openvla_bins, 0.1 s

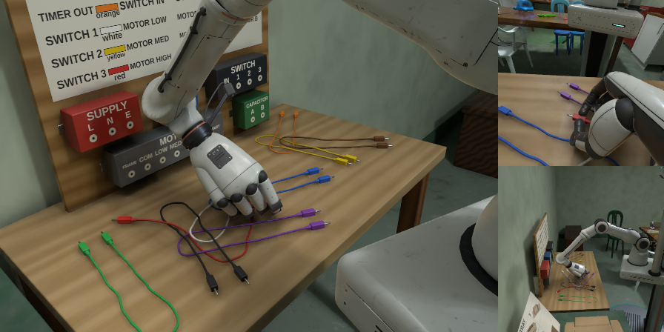R 40 84 865, 45 65 61, 48 40 -78, 0, tips 26 52 155, 26 80 157, 9 65 88, -14 62 79, -31 60 72. Base. Camera 497, -4 -88 -48

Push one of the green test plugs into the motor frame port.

128 130 129 128 128 128 0 128 128 128 128 128 128 128 128 128 128 128 128 128 128 128 128 128 128
